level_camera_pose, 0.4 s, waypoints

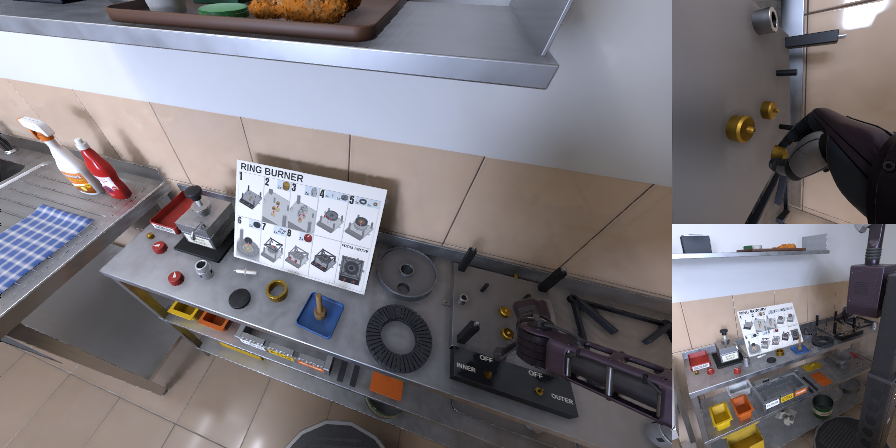R 469 624 247, 67 74 -3, 4 0 100, 6, tips 14 27 104, 13 54 105, 5 38 53, -9 36 47, -18 35 43. Base. Camera 681, 0 74 67, 100 0 0
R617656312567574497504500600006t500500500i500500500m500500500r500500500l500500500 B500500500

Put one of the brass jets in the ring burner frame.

R617657312569572496506500600000t501511497i502489497
